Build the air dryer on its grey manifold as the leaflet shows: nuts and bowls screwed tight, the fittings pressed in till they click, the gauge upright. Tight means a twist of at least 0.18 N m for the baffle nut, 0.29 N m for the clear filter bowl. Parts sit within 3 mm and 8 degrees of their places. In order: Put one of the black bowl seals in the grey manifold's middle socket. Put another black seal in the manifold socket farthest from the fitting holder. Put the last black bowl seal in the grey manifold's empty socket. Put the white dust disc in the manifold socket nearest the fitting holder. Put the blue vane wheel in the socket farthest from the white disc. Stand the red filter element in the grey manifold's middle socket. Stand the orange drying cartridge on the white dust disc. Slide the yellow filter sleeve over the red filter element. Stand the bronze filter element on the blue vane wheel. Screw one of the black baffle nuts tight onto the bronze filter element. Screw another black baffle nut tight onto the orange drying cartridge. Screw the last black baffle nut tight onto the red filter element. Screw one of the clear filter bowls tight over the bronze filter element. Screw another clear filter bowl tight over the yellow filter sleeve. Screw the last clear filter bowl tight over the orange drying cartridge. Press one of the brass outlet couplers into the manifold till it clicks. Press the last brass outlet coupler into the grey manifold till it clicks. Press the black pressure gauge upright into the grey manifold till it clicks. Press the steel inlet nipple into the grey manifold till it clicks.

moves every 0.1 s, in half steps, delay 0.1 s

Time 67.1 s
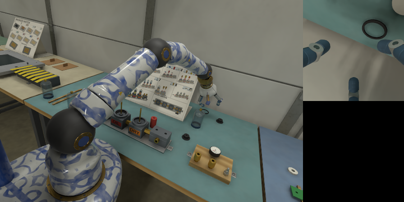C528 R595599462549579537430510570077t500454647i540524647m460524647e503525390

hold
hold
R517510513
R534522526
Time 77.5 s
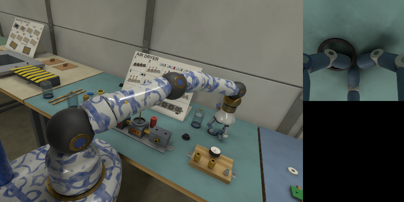C528 R596621414500600500588500452010t500488632i512507632m489506632e521549385

Rt500504501m504498501
Rt500499500m500499500
Rt500501498i497498497m503498497
Rt500503496i495497495m505497495
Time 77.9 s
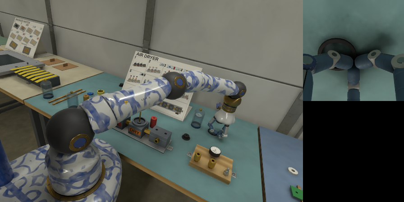C528 R596621414500600500588500452005t500490633i509506633m491505633e521549385

Rt500505497i494497495m506497495
Ri495497496
Rm506496496
hold
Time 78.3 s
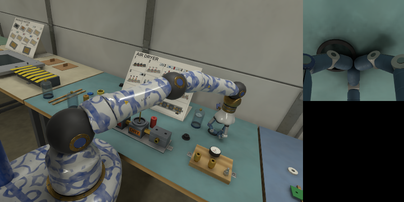C528 R596621414500600500588500452004t500490632i508506632m491505632e521549385

hold
R498482499
R495462496500496500500
R487452488500486500500
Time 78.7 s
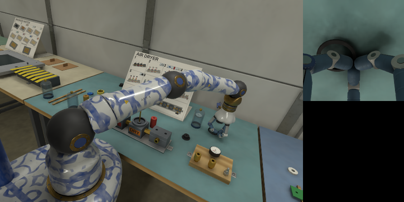C528 R596619414500600500588500453004t500490632i508506632m491505632e521548385

R477454479500476500500
R470458473500470500500i497495497
R462460473500464500500
R454464472498462499500
